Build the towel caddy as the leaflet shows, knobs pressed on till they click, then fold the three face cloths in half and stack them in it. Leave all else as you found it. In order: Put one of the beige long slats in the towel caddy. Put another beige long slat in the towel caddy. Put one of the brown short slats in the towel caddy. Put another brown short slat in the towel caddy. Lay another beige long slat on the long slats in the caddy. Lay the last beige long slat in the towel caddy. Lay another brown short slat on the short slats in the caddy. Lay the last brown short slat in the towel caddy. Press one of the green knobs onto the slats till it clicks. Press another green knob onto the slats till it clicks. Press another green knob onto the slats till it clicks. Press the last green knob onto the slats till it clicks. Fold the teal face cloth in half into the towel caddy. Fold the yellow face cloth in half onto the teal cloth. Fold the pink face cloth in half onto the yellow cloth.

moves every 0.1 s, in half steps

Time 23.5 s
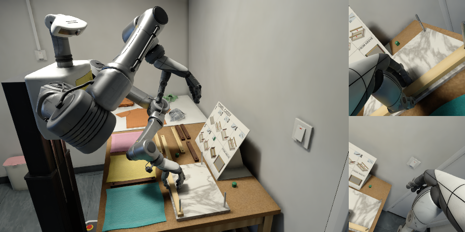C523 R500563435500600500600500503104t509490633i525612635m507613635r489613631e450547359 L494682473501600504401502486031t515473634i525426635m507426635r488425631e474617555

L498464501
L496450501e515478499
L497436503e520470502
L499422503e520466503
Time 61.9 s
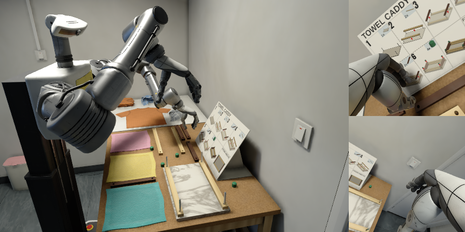C523 R500563435500600500600500503104t509490633i525612635m507613635r489613631e449548359 L520657577500600499402500482031t515472634i525426635m507426635r488425632e443570638

L493508594
L493508594
L493506594
L493506594
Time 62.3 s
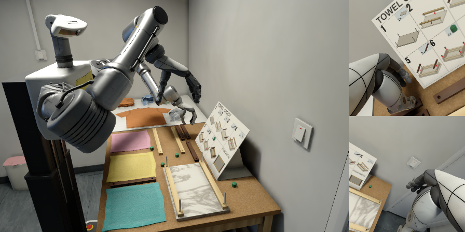C523 R500563436500600500600500503104t509490633i525612635m507613635r489613631e449548359 L518659597500600499402500482031t515472634i525426635m507426635r488425632e432567644

L493506594502500499500e465482514
L490508593e470484511
L491512590e475486509
L492532579e485508505
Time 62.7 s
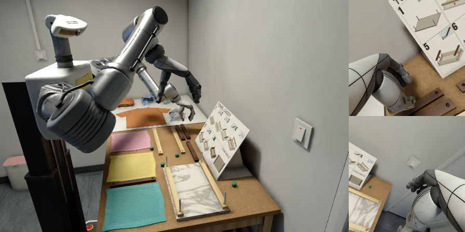C523 R500563436500600500600500503104t509490633i525612635m507613635r489613631e449548359 L517661616500600500402500482031t515472634i525426635m507426635r488425632e425563647

L495548565
L496566542
L497568520
L498562505
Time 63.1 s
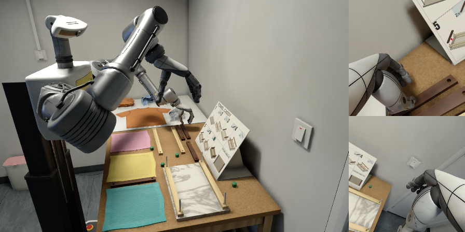C523 R500563436500600500600500503104t509490633i525612635m507613635r489613631e450548359 L517671626500600500402500482031t515472634i525426635m507426635r488425632e425570647

L497550499
L497534499
L497522499
L499510498
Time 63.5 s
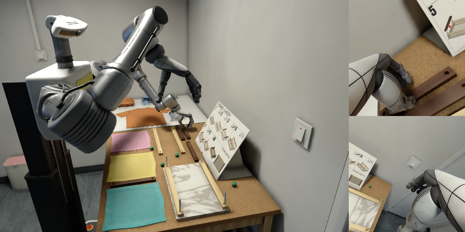C523 R500563436500600500600500503104t509490633i525612635m507613635r489613631e450548359 L517682626500600500402500482031t515472634i525426635m507426635r488425632e425577646

hold
hold
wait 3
L499498496
hold
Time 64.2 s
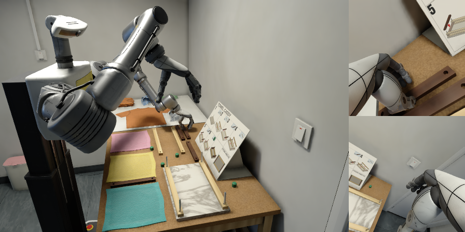C523 R500563436500600500600500503104t509490633i525612635m507613635r489613631e450548359 L517682626500600500402500482031t515472634i525426635m507426635r488425632e426578646

hold
hold
L497504499
L497510499
L497512499
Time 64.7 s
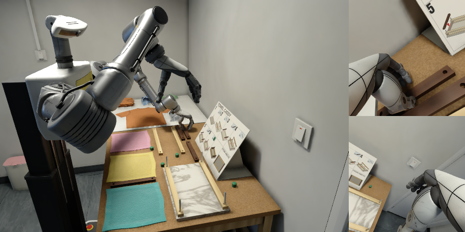C523 R500563436500600500600500503104t509490633i525612635m507613635r489613631e450548359 L517683626500600500402500482031t515472634i525426635m507426635r488425632e426579646

L502508499
L504504499
L504500501
L504500501
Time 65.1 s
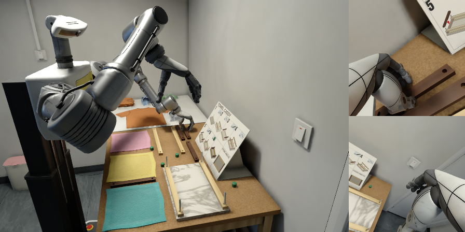C523 R500563436500600500600500503104t509490633i525612635m507613635r489613631e450548359 L518685626500600500402500482031t515473634i525426635m507426635r488425632e426580645

L503502501t500500501
L500504500
L497506499
L495506498
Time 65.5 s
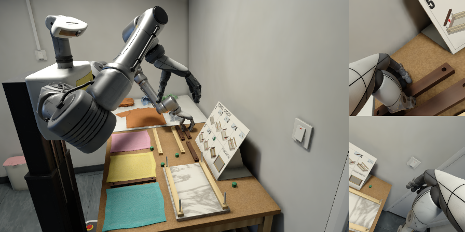C523 R500563436500600500600500503104t509490633i525612635m507613635r489613631e450548359 L518686626500600500402500482031t515473635i525426635m507426635r488425632e427581645

L495504498
hold
hold
hold
Lt501495499i500503500m500503500r500504500
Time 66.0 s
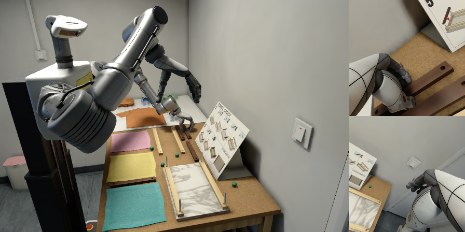C523 R500563436500600500600500503104t509490633i525612635m507613635r489613631e450548359 L518687626500600500402500482031t515473635i525426635m507426635r488425632e427582645

L497498499t501494499i500505500m500504500r500506500
Lt501495500m500504500
Lt500501500i499500500m500499500
Lt501491498i499504499m500502500r500503500
